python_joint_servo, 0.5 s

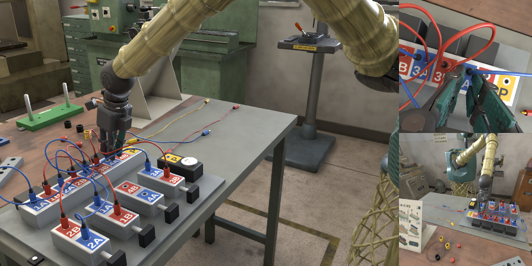R joints 124 -1 -49 98 51 -36 2, 686 -662 97, 8 -26 -96, -95 -31 1, 14. Torso joints 635. Camera 1036 171 548, -57 -71 -42, -77 63 -1
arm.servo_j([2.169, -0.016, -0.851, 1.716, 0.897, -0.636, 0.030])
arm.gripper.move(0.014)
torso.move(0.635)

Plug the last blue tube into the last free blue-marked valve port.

arm.servo_j([2.141, 0.010, -0.825, 1.701, 0.907, -0.609, 0.026])
arm.gripper.move(0.000)
torso.move(0.634)
